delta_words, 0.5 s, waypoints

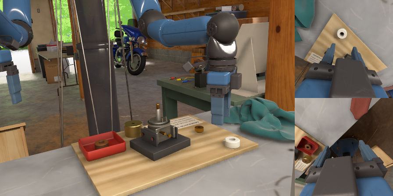R -397 153 646, 0 100 0, -99 0 11, 94. L 179 236 646, -1 100 1, -51 0 -86, 54. Base. Camera 334, -2 26 97, 100 6 0

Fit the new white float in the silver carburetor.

R right 0 L right 29 down 46 near 2 ccw 1 B500500500
